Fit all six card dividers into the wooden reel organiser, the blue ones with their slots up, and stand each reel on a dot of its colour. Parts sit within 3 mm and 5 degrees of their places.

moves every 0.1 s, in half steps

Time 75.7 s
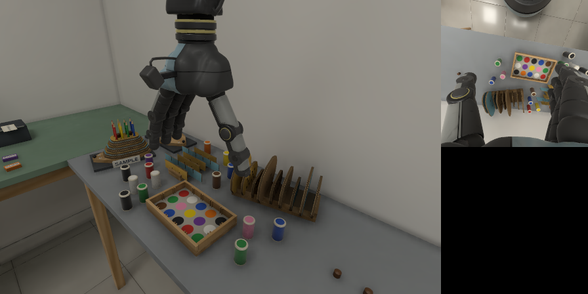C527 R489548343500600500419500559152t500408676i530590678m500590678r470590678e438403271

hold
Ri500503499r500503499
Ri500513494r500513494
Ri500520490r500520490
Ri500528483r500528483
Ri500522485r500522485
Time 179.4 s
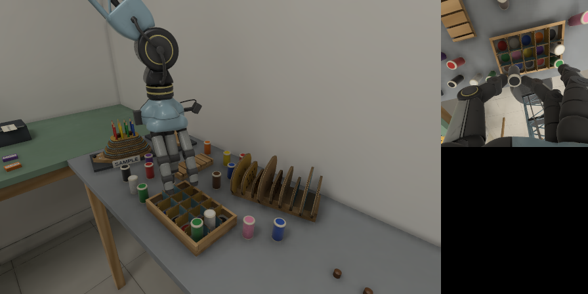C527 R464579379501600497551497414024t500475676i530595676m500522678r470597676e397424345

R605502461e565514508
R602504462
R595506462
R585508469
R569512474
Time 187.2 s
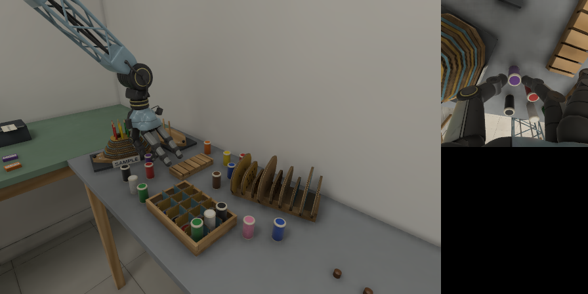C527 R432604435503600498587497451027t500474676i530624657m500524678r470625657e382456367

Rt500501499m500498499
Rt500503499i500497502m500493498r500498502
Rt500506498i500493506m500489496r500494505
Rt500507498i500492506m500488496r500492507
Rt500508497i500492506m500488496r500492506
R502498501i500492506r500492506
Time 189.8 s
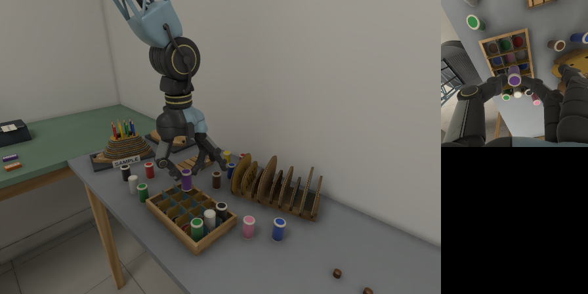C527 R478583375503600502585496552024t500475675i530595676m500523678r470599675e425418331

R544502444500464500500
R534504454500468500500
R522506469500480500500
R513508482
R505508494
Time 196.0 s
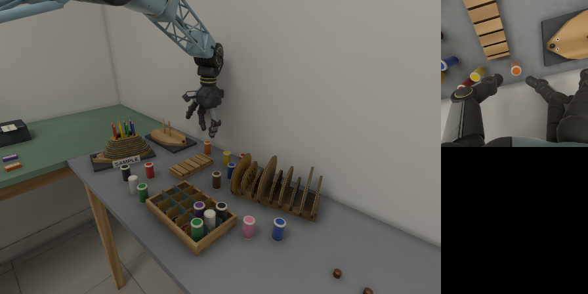C527 R485591465497600502448497586046t500464675i530626656m500534678r470624658e446476363

R500548518i500500501
R504536509r500501499
R507524504
Rr500501499
hold
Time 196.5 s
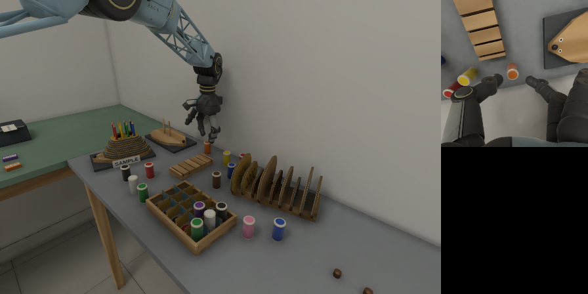C527 R485597466498600505446495584046t500464675i530623658m500534678r470625656e447482364

R506504501
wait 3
R507516499t500503500m500497500
R510530498t500504500m500495500
R511538496m500495500r500499501
R510532498t500504500m500495500
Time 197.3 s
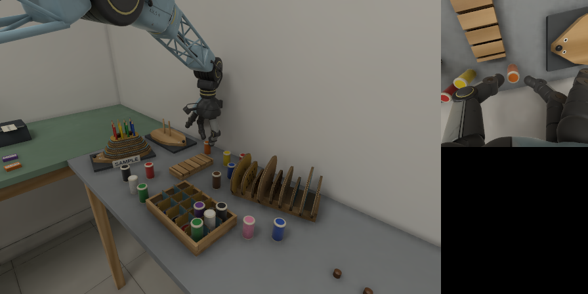C527 R485600466498600505445494584040t500467675i530623658m500530678r470627654e447484365

R507522499t500504500m500495500
R507514499t500504500m500495500
Rt500504500m500495500
R507506499t500504500m500495500
Rt500504500m500495500
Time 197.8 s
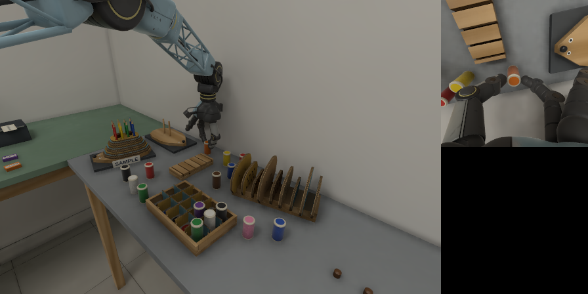C527 R485604466498600506445494583027t500472675i530623658m500523678r470628653e448486365

Rt500501500m500498499
Rt500503499i500499500m500494497r500494506
R507504499t500505498i500495504m500489496r500493507
Rt500506498i500492507m500489496
R507502499t500507498i500493505m500489497r500490509
R508490497i500494504r500490509
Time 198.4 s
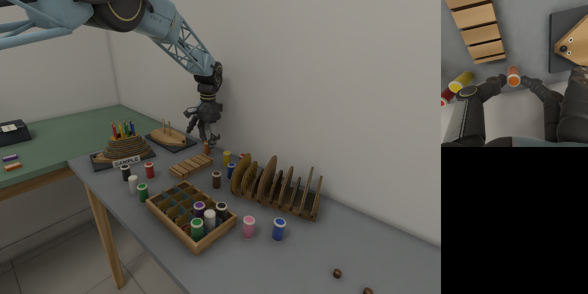C527 R485604466498600505445495584025t500473675i530614666m500521677r470623658e447486365

R508476497496508500500i500495503r500489509
R506456492496500500500i500492505r500490508
R506442483497492501500i500492505r500492506
R504430464500482500500i500492504
R504428442500474500500
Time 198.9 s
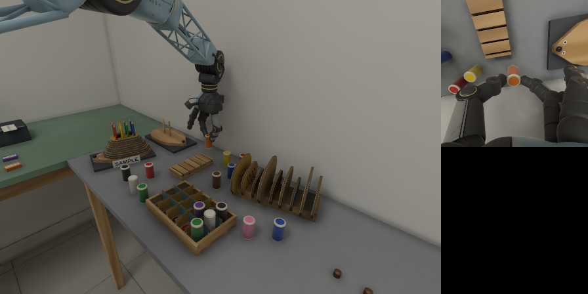C527 R487593463498600503440496580025t500473675i530603673m500521678r470610669e448477362

R505438418498470499500i500496502
R510454400497468501500i500494503
R508474390497468501500
R510484386499470502500
R507494383499470502500
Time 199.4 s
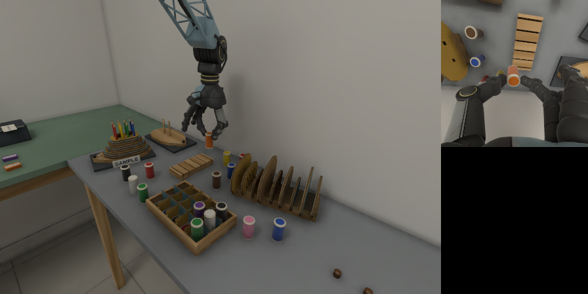C527 R488583439497600503421496561025t500473675i530596676m500521678r470608670e453451347

R509498384497468501500
R509500384497468501500
R510500386497470501500
R509500384499470502500e516450437
R509500384499468502500e514452436
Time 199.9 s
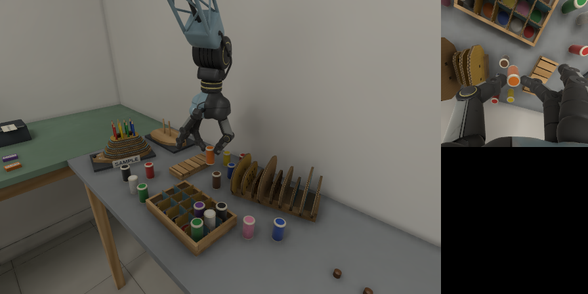C527 R490583410497600502407496537025t500473675i530595676m500521678r470608670e458436329

R508500386500468500500e518456433
R509500388498470499500
R507502396497470501500
R506502407497468501500
R505504422499470502500
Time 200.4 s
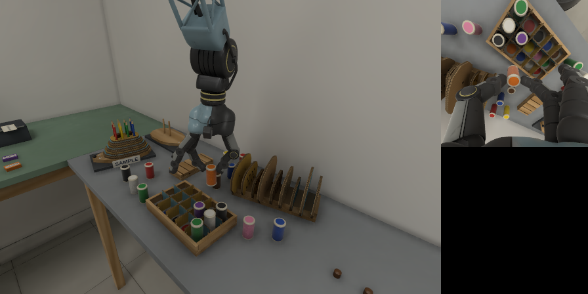C527 R492583383497600501400497509025t500473675i530595676m500521678r470608670e462426313

R506506438500472500500
R503508459499482502500
R500508478
R500506491
Rt500505499m500494498
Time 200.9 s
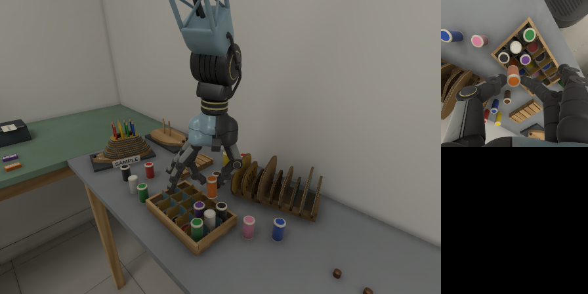C527 R493584373496600500400496496025t500473675i530595676m500521678r470608670e465424307

Rt500503499i500503498m500497499r500501499
Ri500507496r500503497
Ri500509495r500505496
Ri500508496r500507495
hold
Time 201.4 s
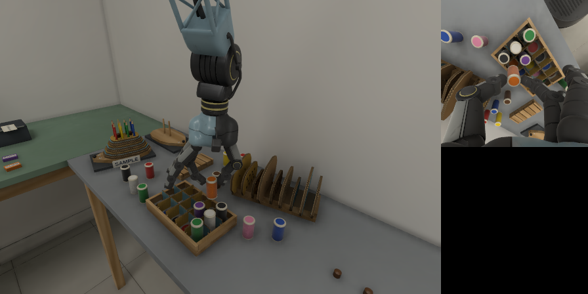C527 R493585373496600500400496496026t500473675i530602672m500522678r470607671e465425307

hold
R498514499i500502499r500505496
R496530500502500501500
R496548500
R498554499502500501500
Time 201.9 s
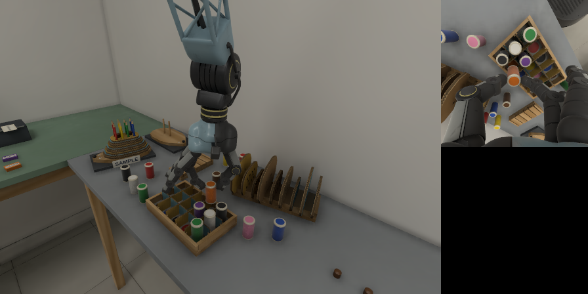C527 R492589373495600501400495496026t500473675i530607670m500522678r470609669e467427309

R498552499502500501500
R500544500
R500530500
R500520500
R500510500
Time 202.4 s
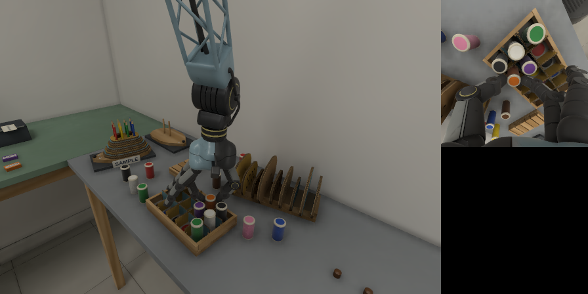C527 R492600373495600501400495496026t500473675i530607670m500522678r470609670e471434313

hold
Rm500495499
Rt500504499i500498501m500494498r500505497
Ri500496502m500492498r500503498
Rt500505499i500494503m500491498r500501499
Rt500506498i500493504m500490497r500498501
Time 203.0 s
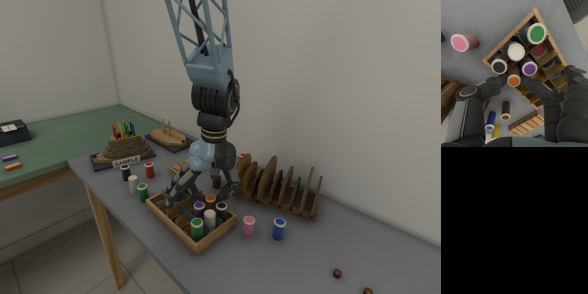C527 R492600373495600502400495496025t500473675i530604671m500522678r470612668e471434313

Rt500507498i500493504m500489497r500497502
Ri500494503r500495503
Rt500503499i500499500m500495498r500498501
Rt500499500i500504498m500501500r500502499
hold
Rt500499500
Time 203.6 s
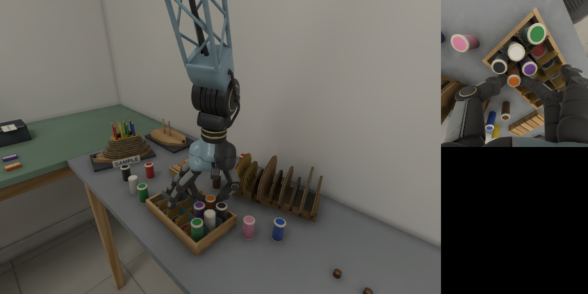C527 R492600373495600501400495496027t500472675i530600674m500523678r470610669e471434313

Rt500499500m500501500
Rt500498500
Rt500494500i500502499m500506500r500501499
Rt500491500i500512492m500510500r500505496
Rt500493500i500516490r500510492
Rt500497500i500516489m500505500r500512491
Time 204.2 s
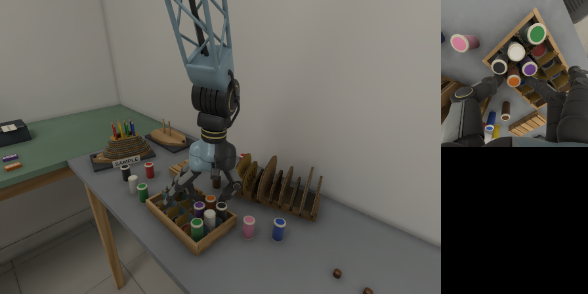C527 R492600373495600501400495496044t500465675i530611668m500532678r470612668e471434313

Ri500512491r500509493
Ri500508493
R500490500r500505495
R500474500i500503497
R492458507500504500500r500504496
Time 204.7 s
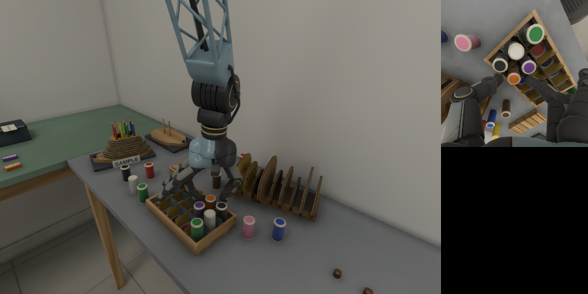C527 R492598373495600501400495496046t500464675i530623658m500533678r470620661e471433312

R477452520503510499500
R454456538504516500500
R436468553504518500500
R425480565504520500500
R418488571505520498500
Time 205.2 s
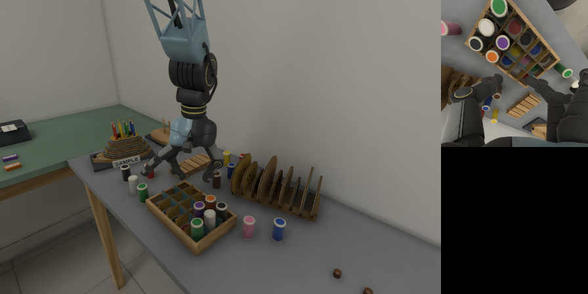C527 R478589385496600506401495511046t500464675i530624657m500533678r470620661e460426315

R415492572505520498500e436490553
R415496572505520498500e435494555
R415500572504520500500e436500553
R418502571505518498500e434502552
R417502572505518498500r500505496e431504553
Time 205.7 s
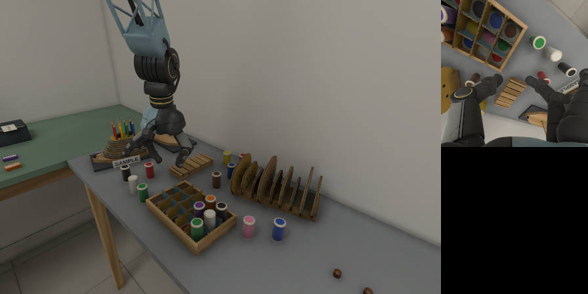C527 R457588403499599510404496528046t500464675i530624657m500533678r470620661e444425329

R416504570505520498500
R420512565505520498500
R428518560506518496500
R442524549506518496500
R458530535505518498500
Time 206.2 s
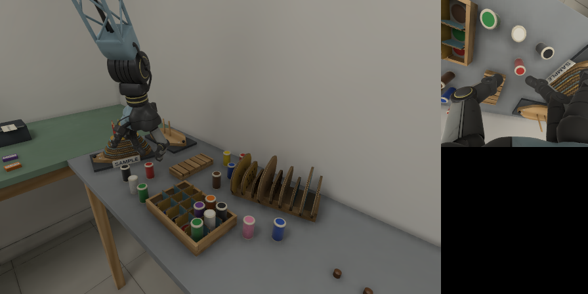C527 R439593418503599514410497544046t500464675i530624657m500533678r470625657e427428342

R477530520504514497500
R490526511503508499500
R496518503
hold
hold
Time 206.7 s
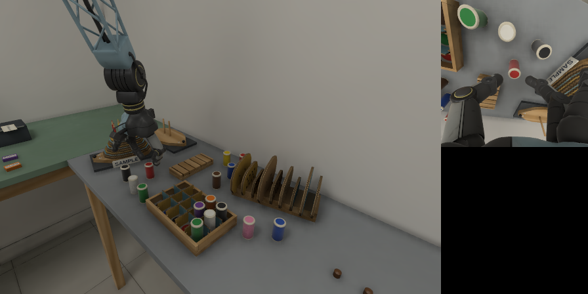C527 R437598420504599515413496549046t500464675i530624657m500533678r470625657e422432347

hold
hold
hold
R498510499t500502500m500497500
R498522499t500504500m500495500
R499528497
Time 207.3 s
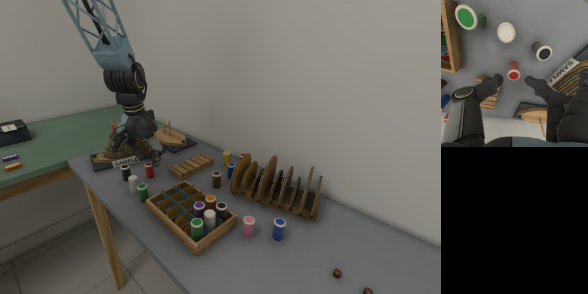C527 R437599420504599515413496549042t500465675i530624657m500531678r470625657e422433348

R501526498t500504500m500495500
R501518498t500504500m500495500
R500512500m500495500
Rt500504500m500495500
Rm500495500
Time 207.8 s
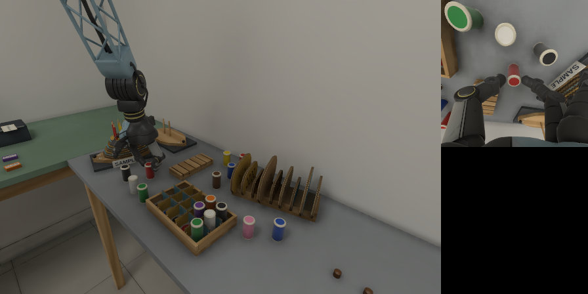C527 R437604419504599515413496549031t500470675i530624657m500524678r470625657e423436350

Rt500504501m500495500
Rt500499500m500499499
Rt500502499i500498502m500495498r500498502
Rt500505498i500495504m500490496r500494506
Rt500507498i500492506m500489497r500493506
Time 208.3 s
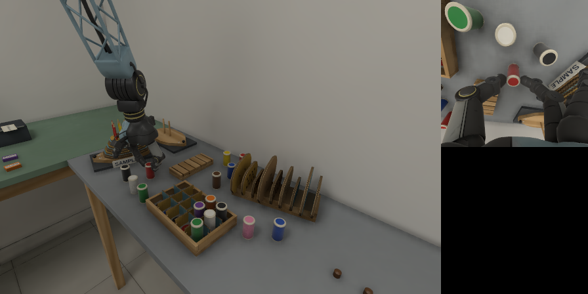C527 R437604419504599515413496549026t500472675i530622658m500521677r470623658e423436350

R500498500t500507498i500492506m500490497r500492506
R500486500t500508498i500492506r500492506
R501472498i500492505r500492506
R505452494500510500500i500492505r500492505
R509440487500522500500i500492505m500490497r500492505
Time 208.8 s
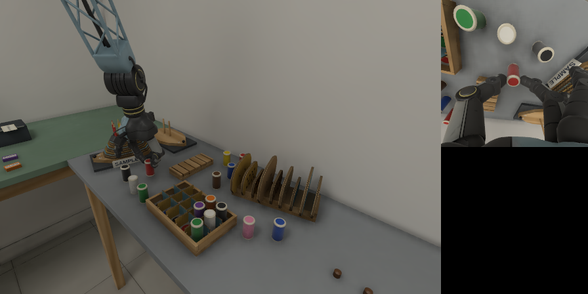C527 R437600419505599515413496549025t500472675i530611666m500521677r470612667e422432347

R521432468500534500500i500494504r500492505
R533432447500538500500i500494504r500492505
R548442426500540500500i500494504r500492504
R557460412497540501500i500494504
R563478406497542501500i500493504r500496502e495466462
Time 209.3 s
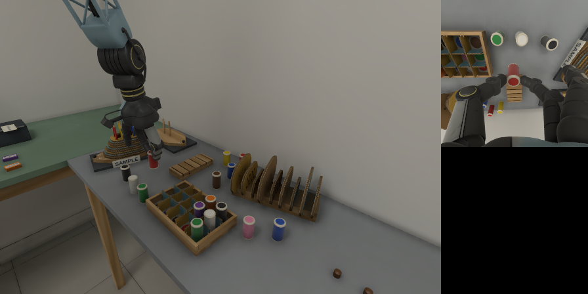C527 R447584405509599513434496575025t500473675i530601673m500521678r470599675e418419335

R564490404498540499500i500494503r500496502
R564496403500540500500
R564500403498540499500
R566500403498542499500
R564502404498540499500
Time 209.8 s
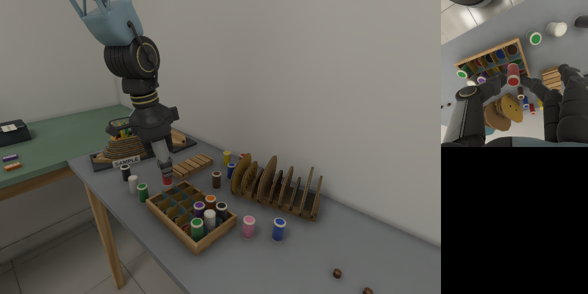C527 R461582383513599510462496592025t500473675i530595676m500521678r470595676e420413327

R559502409500540500500
R555502418500540500500
R545502433498540499500
R535506448497536501500
R524508465498524499500
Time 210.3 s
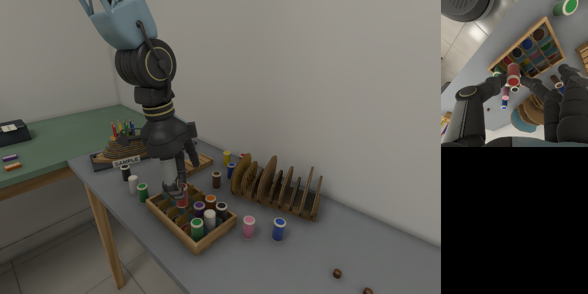C527 R475583362515599504496496600025t500473675i530595676m500521678r470595676e424412323

R515510479
R504506491
hold
hold
hold
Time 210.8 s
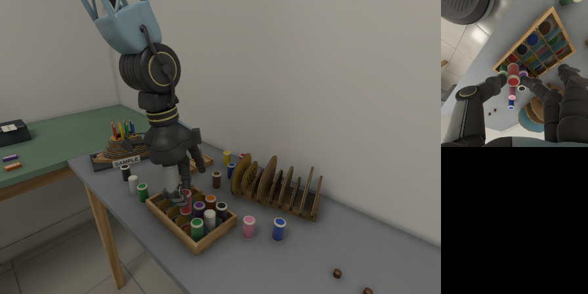C527 R478584358516599503504497600025t500473675i530595676m500521678r470595676e425413324

hold
R502514501
R502530501
R502548501497500501500
R500556500
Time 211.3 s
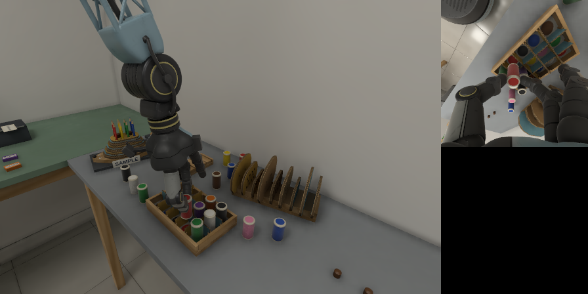C527 R478590358516599502503497600025t500473675i530595676m500521678r470595676e428416328

R499554502
R499544502
R500532500
R501520498
R501510498
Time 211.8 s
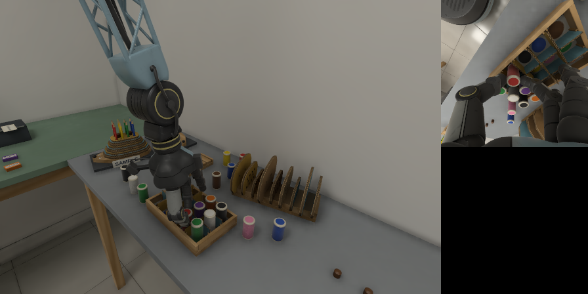C527 R478600358516599501503498600025t500473675i530595676m500521678r470595676e433423334

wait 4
Rt500504499m500495499
Rt500500499m500499500
Rt500499500m500501500
Rt500499500
Rt500499500m500501500
Rt500498500m500501500
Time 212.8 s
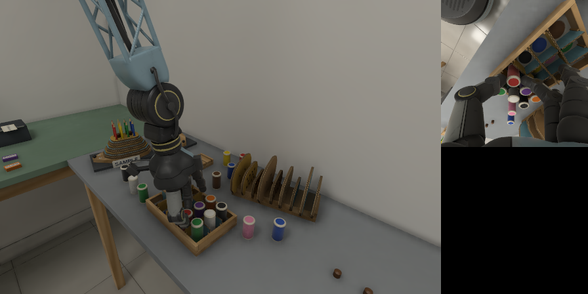C527 R478600358516599502503498600028t500471675i530595676m500523678r470595676e433424334

Rt500494500i500502499m500505500r500502499
Rt500491501i500515492m500511500r500515492
Rt500493501i500517491r500522487
Rt500497500i500516490m500506500r500522486
Ri500515489r500514490
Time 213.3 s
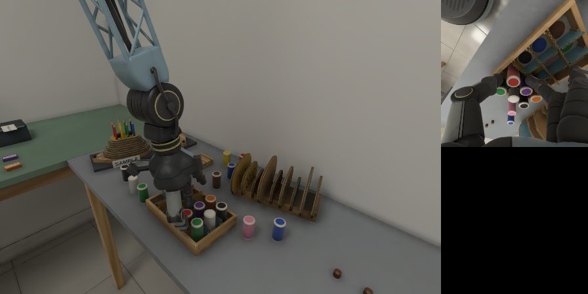C527 R478600358516599502503498600046t500463676i530611668m500533678r470615665e433424334

Rt500501500i500513490r500509493
R500490500r500505495
R500472500i500505496
R502454510500496500500r500504496
R507442526500490500500r500505496
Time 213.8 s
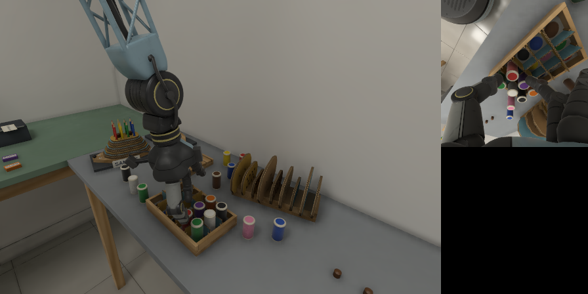C527 R478596359516599502503498600045t500464676i530625657m500533678r470620661e431420331

R518450554500484500500
R529468581500482500500e490504511
R534486602500482500500e499524529
R534496611500482500500e509534536
R534498611501482498500e519538534
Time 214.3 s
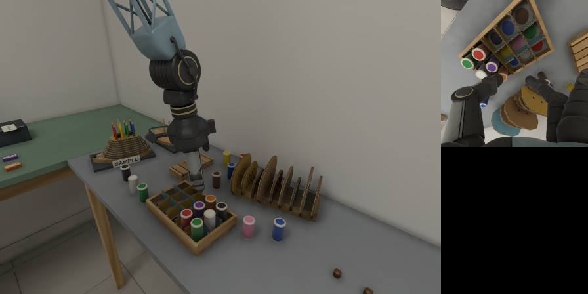C527 R485588382515599504486498599045t500464676i530625657m500533678r470625657e429422334

R536498612503482499500e523540534
R536500612502482501500
R536502612502482501500
R537500610503482499500
R535500609503482499500
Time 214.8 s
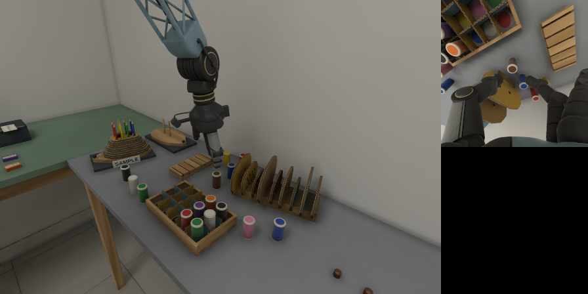C527 R493588408514599506472498596045t500464676i530625657m500533678r470625657e436433343

R535500609503482499500
R534506611503482499500
R534510606503482499500
R529516598502480501500
R528522579503480499500
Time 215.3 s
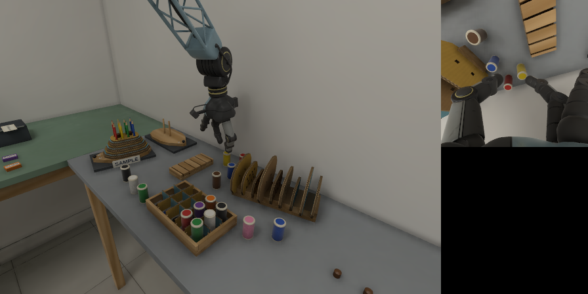C527 R502591437512599509455497589045t500464676i530625657m500533678r470625657e443450352

R520532559503482499500
R511532537503486499500
R504528518
R504518506
R500510500
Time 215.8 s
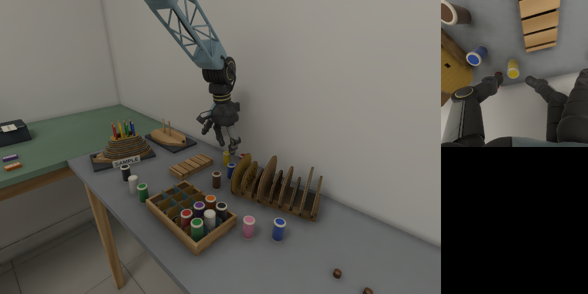C527 R505597444511599511448497585045t500464676i530625657m500533678r470625657e448461356

hold
hold
hold
hold
R502510496t500502500m500498500
R503522495t500505500m500495500
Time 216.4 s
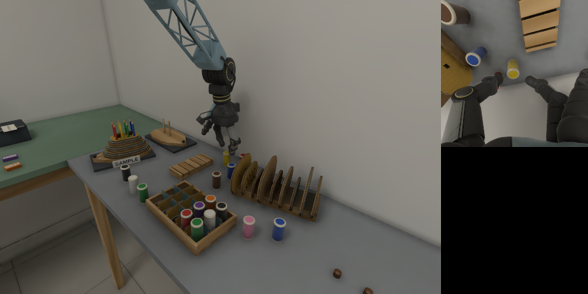C527 R505598444512599511448496586045t500465676i530625657m500533678r470625657e448461356

R502530496
R501526498t500505500m500495500
R500518500t500505500m500495500
R501512498t500505500m500495500
Rt500505500m500495500
